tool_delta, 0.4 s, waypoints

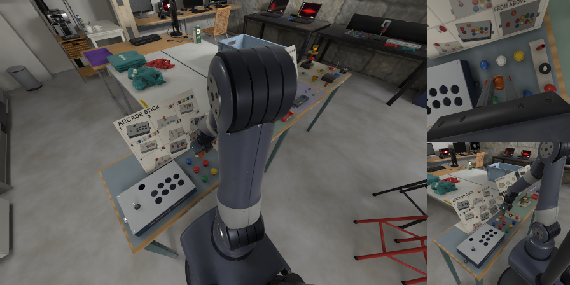R -63 586 440, -20 95 23, 74 -1 68, 23. Camera 711, 0 77 64, 100 0 0

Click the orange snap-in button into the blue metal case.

R528351508515500457493
